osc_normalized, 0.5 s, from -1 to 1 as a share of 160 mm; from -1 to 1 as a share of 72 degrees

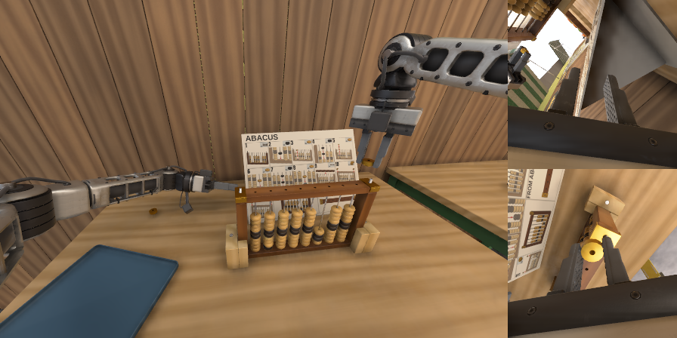R 560 -124 256, 0 0 -100, -45 -89 0, 25. L 560 231 110, 34 -92 -18, 78 39 -50, 30. Base. Head 17 27. Camera 127 27 419, 85 27 -45, 30 -95 0

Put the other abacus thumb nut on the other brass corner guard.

[0.000, 0.000, 0.000, 0.000, 0.000, 0.000, 0.99, 0.050, -0.134, -0.012, 0.000, 0.000, 0.000, 0.45, 0.000, 0.000, 0.000, 0.000, 0.000]
